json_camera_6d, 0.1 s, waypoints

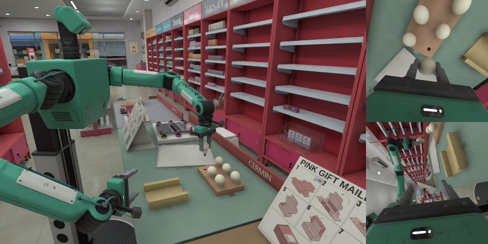R -171 213 772, 30 -14 94, 1 99 15, 74. L 113 129 1130, 2 95 30, -76 21 -62, 43. Base. Camera 618, -2 -95 -30
{"right": {"position": [-0.171, 0.213, 0.772], "rotation": [0.955, 0.034, -0.296, 0.009, 0.989, 0.146], "gripper": 0.074}, "left": {"position": [0.113, 0.129, 1.130], "rotation": [0.654, 0.215, -0.725, -0.756, 0.214, -0.618], "gripper": 0.043}, "base": [0.000, 0.000, 0.000]}

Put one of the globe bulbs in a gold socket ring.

{"right": {"position": [-0.171, 0.213, 0.773], "rotation": [0.955, 0.033, -0.296, 0.011, 0.989, 0.145], "gripper": 0.074}, "left": {"position": [0.110, 0.115, 1.145], "rotation": [0.710, 0.202, -0.675, -0.704, 0.228, -0.672], "gripper": 0.038}, "base": [0.000, 0.000, -0.001]}
